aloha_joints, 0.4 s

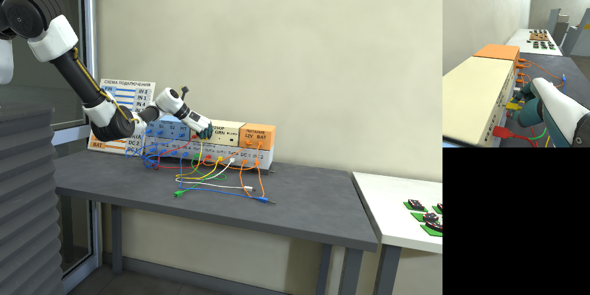R joints 27 18 71 -28 -75 115, 561 -505 146, 56 -16 -81, -27 -96 0, 3, tips 16 34 124, 19 59 126, 7 45 62, -10 43 56, -22 42 51. Torso joints 417. Base. Camera -683 -681 395, 97 8 -23, 10 -99 6
[0.467, 0.316, 1.235, -0.490, -1.307, 2.005, 0.03, 0.016, 0.034, 0.124, 0.019, 0.059, 0.126, 0.007, 0.045, 0.062, -0.010, 0.043, 0.056, -0.022, 0.042, 0.051, 0.417, 0.000, 0.000, 0.000]

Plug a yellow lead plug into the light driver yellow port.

[0.490, 0.303, 1.202, -0.518, -1.326, 2.040, 0.00, 0.021, 0.064, 0.110, 0.022, 0.029, 0.111, 0.007, 0.045, 0.063, -0.010, 0.043, 0.056, -0.021, 0.042, 0.052, 0.417, 0.000, 0.000, 0.000]
